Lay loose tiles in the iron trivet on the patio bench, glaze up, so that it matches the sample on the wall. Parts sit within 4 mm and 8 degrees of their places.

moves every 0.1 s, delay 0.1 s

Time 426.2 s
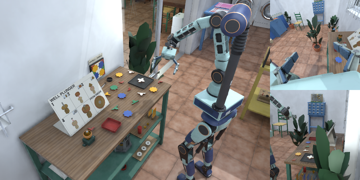C537 R548691558469545416405489529138e629609575

hold
B501502500
B503507500
B507515500
B510522500
B512527500
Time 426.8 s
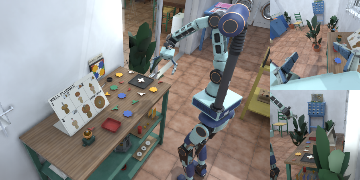C537 R544691557469545416405488529138e626609574

B513530500
B514532500
B515533500
B514531500
B512527500
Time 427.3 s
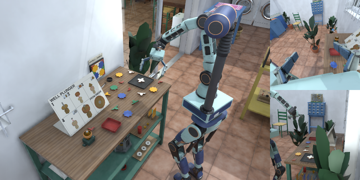C537 R526691552469545416405489529138e609609570

B510522500
B507515500
B504508500
hold
hold
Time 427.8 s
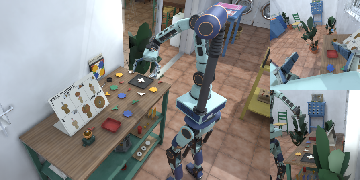C537 R516691550469545416405489529138e597609568

hold
hold
R500509506500500500460
R500519512500501500460
R499529520501504498460
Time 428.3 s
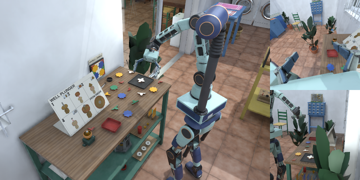C537 R516694552469545416405489530133e597609569

R499537524502506497460
R499543527504509496460
R498546529504512494460
R498547529505514493474
R498548529505514494500
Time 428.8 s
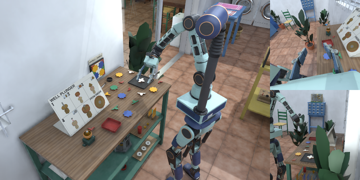C537 R515716566459551424410494544064e591615580

R498548529505513494500
R498548529505513494500
R497549529506513494500
R497549528506514494500
R495549527505514493500
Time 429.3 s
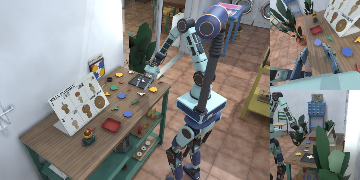C537 R514745583448563442425499566060e583625594

R495548526505513494500
R494542522504510495500
R495535517503507497500
R495526510502504498500
R496518506502502499500
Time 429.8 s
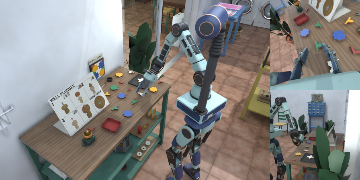C537 R511765593445569453436501577060e578635602

R496510502
R497506500
R498503500
R499501500
hold
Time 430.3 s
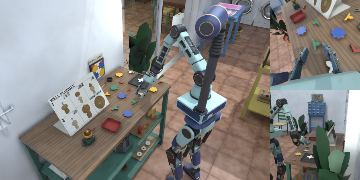C537 R510770594445570455437500577060e576639605

hold
R500500500
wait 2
R495504494500500500462
R491508489
R490513488
R493517491500501501500
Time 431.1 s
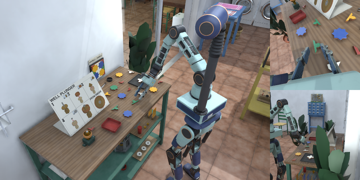C537 R507772591445570455437500577041e574640605

R496516496
R499513499
R500507500
R500504500
hold
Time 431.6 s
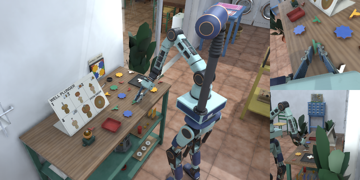C537 R505779589444570455437500578022e572646608

hold
R500500500500500500478
hold
hold
hold
hold
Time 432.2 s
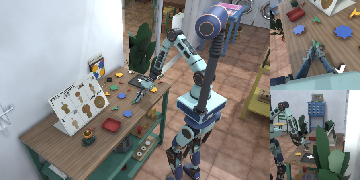C537 R505779589444570455437500578010e572647609

hold
hold
hold
R501493500
R501486501
R501480506500504500500
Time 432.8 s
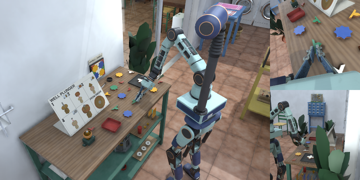C537 R506777589444570455437500578009e572646608

R500478511500509500500
R501481517500514500500
R501488521500516500500
R501492524499518500500e510491498
R502495524500518500500
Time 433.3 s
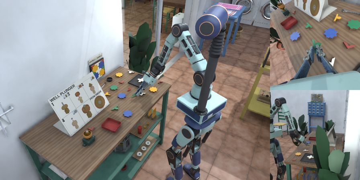C537 R506768599435570471459501591009e580636604

R502496524501518501500
R502497524500518501500
R502498524500518500500
R501499525500518500500
R501499525500518500500
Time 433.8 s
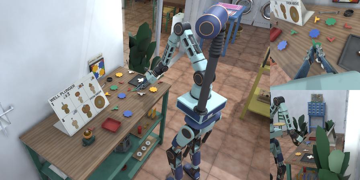C537 R507766610429570491489500599009e582634604

R502499525500518500500
R502499524501518500500
R502500524501518500500
R502501524501518500500
R501501525500518500500
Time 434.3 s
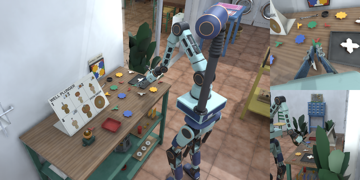C537 R508766625431570518525501597009e577633599

R501502525500518500500
R501503524500518500500
R502504522501516500500e480504487
R501505521501513500500e477506485
R500506518501508500500e479507488
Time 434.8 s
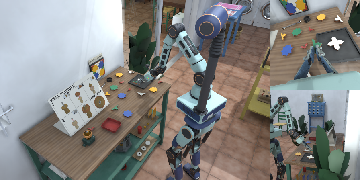C537 R509768636438570536551501586009e571634596

R500506514e485507493
R501506509500501500500e489506497
R500505504e492505498
R500503501
hold
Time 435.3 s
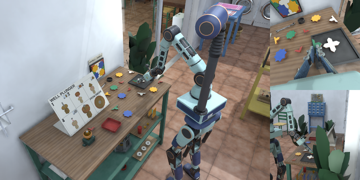C537 R509771642440570539556501583009e563638592

hold
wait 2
R501503499500501500500
R502506499499502500500
R502508499
R500509500
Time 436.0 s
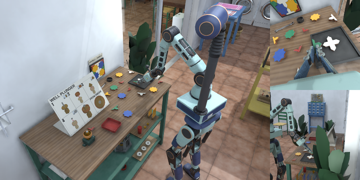C537 R510773642441570540557501582009e562639592

R500509500
R500508500
R500504501
R500502500500500500510
hold
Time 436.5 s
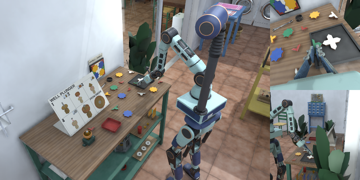C537 R509777642441570540557501582009e560642594

hold
hold
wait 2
R500494500
R498487498500500500540
R492482489500499500500
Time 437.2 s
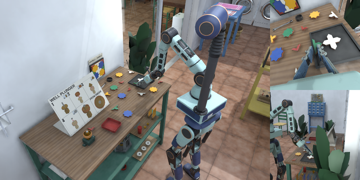C537 R510776642441570540557501582019e561642594

R485481479500496500500e497484476
R478485468500491500500e495488476
R473490461500487501500
R472493460500485501500
R472495459499482501500
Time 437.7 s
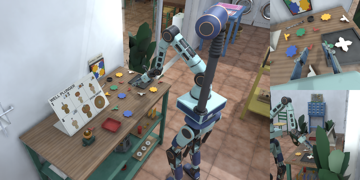C537 R499768626435570531544501590059e560634583

R473497459499481501500
R473498460499482502500
R472498460500482502500
R473499459500481501500
R474499460499482501500
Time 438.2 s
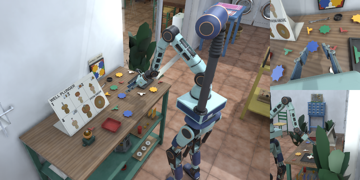C537 R486766606428568509515502599059e559635582

R473499461499482501500
R472499460499481502500
R473500460499482502500
R473500460499482501500
R473501459500482501500e493513509
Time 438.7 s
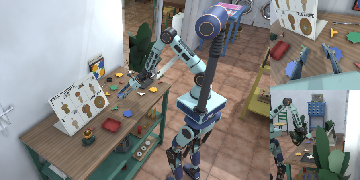C537 R471765584427567484481503598059e556638584

R473500460500482501500
R473500461499482501500
R473501460499481501500
R473501460500482501500
R472501459500482502500
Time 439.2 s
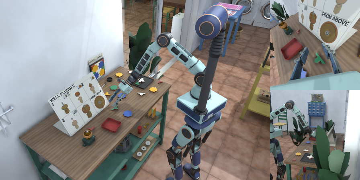C537 R454766560437565457446503584059e548649584

R473501460500482502500
R473502460499482501500
R472503460500482501500
R471503459500483502500
R472503459500485502500
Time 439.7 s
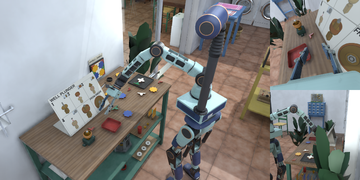C537 R441766540452564440423502563059e537661574

R476504464500490501500
R480504469500494501500
R485504479
R489503486
R493503491500500501500
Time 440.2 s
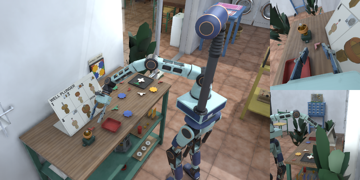C537 R429769521463563432413501549059e529678562

R496502494
hold
R499500500
hold
hold
hold
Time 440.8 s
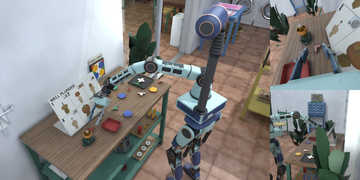C537 R427770519462563432413500549059e528680561

R497503494500500500463
R495508488
R495514488499500500500
R496516492
R498514496
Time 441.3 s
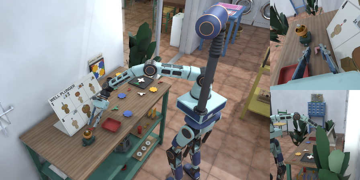C537 R425774515463562431413501549031e527684559

R499511498
R500507500
R500504500
hold
hold
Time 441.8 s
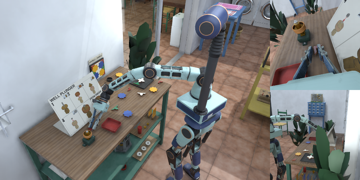C537 R425778514462562431413501549022e527690559

R500500500500500500478
hold
hold
hold
hold
hold
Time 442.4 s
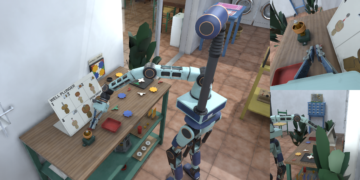C537 R425778514462562431413501549009e527690559

hold
hold
R500493501
R502486503
R506481512500502500500e503473503
R511481523500503500500e507466509
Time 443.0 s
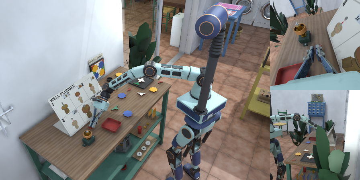C537 R426773517461562432413501550009e528683560

R517483534500507499500e511461521
R521488543500511499500e516459528
R523491545500515500500e520460530
R524494545499517500500e522465529
R524496546500517499500e523471529
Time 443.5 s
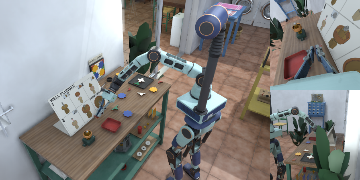C537 R436767536448562441425501566009e534665571

R524498546500517499500e523476528
R524498545500517499500e523479527
R524499546500518500500e523482525
R523499547500518500500e521485520
R523499547500518500500e518485513
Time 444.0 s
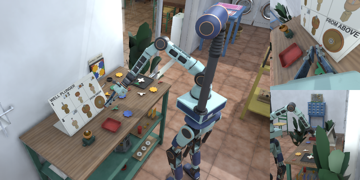C537 R449766562432562461451501587009e547652586

R523499546500518500500e514485505
R523500545500518500500e510486500
R523500547500518500500e508488498
R522500548500518500500
R522501547500519499500
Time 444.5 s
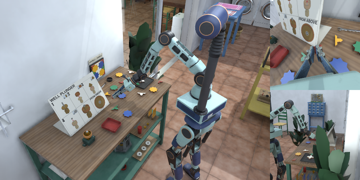C537 R461766587423562485483502598009e555644589

R522501546500519499500
R522500546501518500500
R523501547501518500500
R523502547500519500500
R522502546500519500500
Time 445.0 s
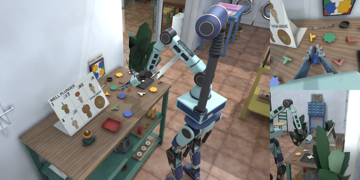C537 R474767613423563512517502599009e557641589

R521502546500518500500
R522502546501518499500
R523504546501517499500
R522505545500516500500e492507496
R519505540500511500500e493508499
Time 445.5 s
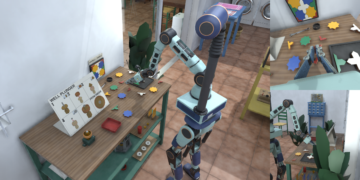C537 R486769638432564536548502588009e557642590

R515505532501507500500
R512505524
R507505516500501500500
R504504509
R502503504
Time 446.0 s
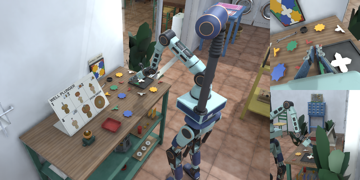C537 R492772652435563542556502583009e557646594

R501502502
hold
hold
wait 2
R500502500
R500505501499501499500
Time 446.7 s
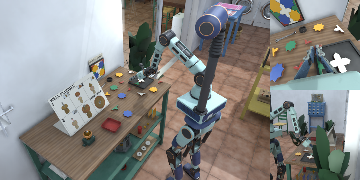C537 R493772653435563542556502583009e557647594

R500507501
R500509500
R500508499
R500507500
R501505500
